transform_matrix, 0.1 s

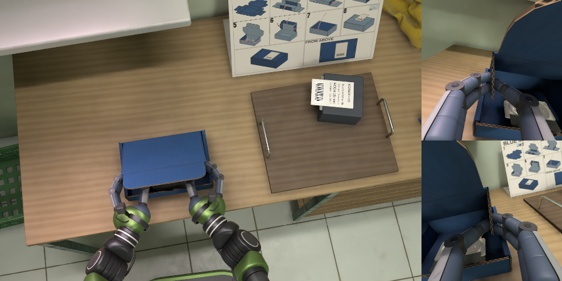R 489 -99 103, 97 -4 -25, -6 -99 -9, 0, tips 0 -7 144, 12 7 146, -12 7 146. L 487 98 109, 97 5 -25, 7 -100 7, 0, tips 0 8 145, 12 -8 145, -12 -6 146. Base. Camera 212 -87 1354, 27 -3 -96, -12 -99 0
right matrix: 0.250 -0.061 0.966 0.489 -0.104 -0.994 -0.036 -0.099 0.963 -0.092 -0.255 0.103; gripper: 0.000; thumb: 0.000 -0.007 0.144; index: 0.012 0.007 0.146; middle: -0.012 0.007 0.146
left matrix: 0.245 0.073 0.967 0.487 0.083 -0.995 0.054 0.098 0.966 0.067 -0.250 0.109; gripper: 0.000; thumb: 0.000 0.008 0.145; index: 0.012 -0.008 0.145; middle: -0.012 -0.006 0.146
base: 0.000 0.000 0.000

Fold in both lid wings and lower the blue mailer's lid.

right matrix: 0.194 -0.055 0.980 0.488 -0.108 -0.994 -0.035 -0.100 0.975 -0.099 -0.198 0.099; thumb: 0.000 0.008 0.137; index: 0.012 -0.005 0.140; middle: -0.012 -0.004 0.141
left matrix: 0.194 0.070 0.978 0.486 0.080 -0.995 0.055 0.098 0.978 0.068 -0.199 0.102; thumb: 0.000 -0.008 0.137; index: 0.012 0.005 0.140; middle: -0.012 0.006 0.140
